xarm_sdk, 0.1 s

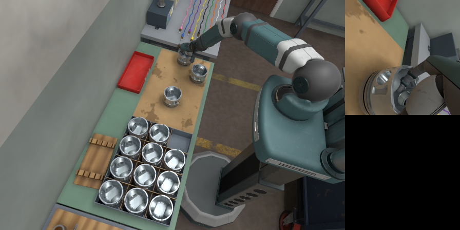R 455 -544 76, -21 -32 -92, 91 -42 -6, 81, tips 15 -1 124, 21 65 125, 4 125 122. Base. Camera 391 491 1069, 3 -51 -86, -96 -27 12
arm.set_servo_cartesian([455.3, -544.5, 76.1, -176.6, 22.4, 66.5])
arm.set_gripper_position(719)
arm.move_thumb(15.4, -1.3, 124.3)
arm.move_index(20.8, 64.9, 125.1)
arm.move_middle(4.4, 124.9, 121.5)
base.move(0.0, 0.0, 0.0)

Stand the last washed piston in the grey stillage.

arm.set_servo_cartesian([455.3, -544.6, 77.0, -176.6, 22.4, 66.5])
arm.set_gripper_position(517)
arm.move_thumb(15.4, 10.7, 124.3)
arm.move_index(20.8, 69.9, 125.1)
arm.move_middle(4.4, 94.9, 125.5)
